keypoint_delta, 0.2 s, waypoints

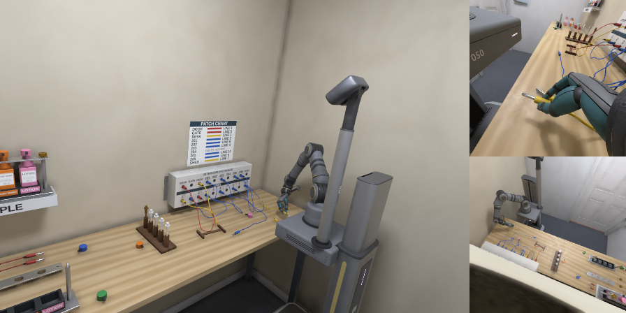R 388 718 1483, 28 84 -45, -89 5 -46, 2, tips 13 31 104, 13 52 106, 6 38 52. Base. Camera 777, 3 26 96, 99 -11 0

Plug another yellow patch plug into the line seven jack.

R498426557445519511450520532t501507498i501491498m500500501 B500500500
